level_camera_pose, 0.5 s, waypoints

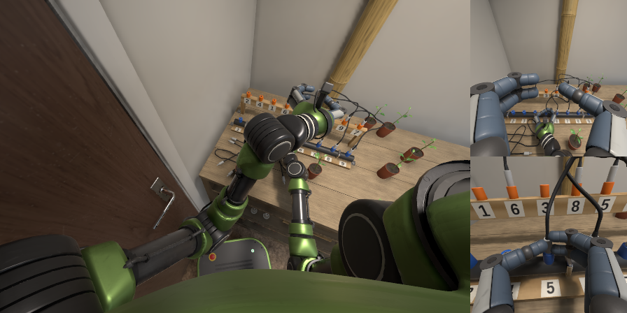R 275 668 536, 43 14 89, 90 -6 -42, 2, tips 0 -10 127, 12 8 130, -12 9 131. L 215 317 377, 39 16 90, 91 7 -41, 27, tips 0 22 130, 12 -21 131, -12 -22 131. Base. Camera 1608, 0 86 51, 100 0 0
R569667384543514589590494458002t500500500i500500500m500500500 L554579344539516590591507459027t500500500i500500500m500500500 B500500500

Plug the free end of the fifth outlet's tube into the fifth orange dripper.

R568671384542516589591494458000t500515489i500485491m500484489 L554579344539517590591507459027
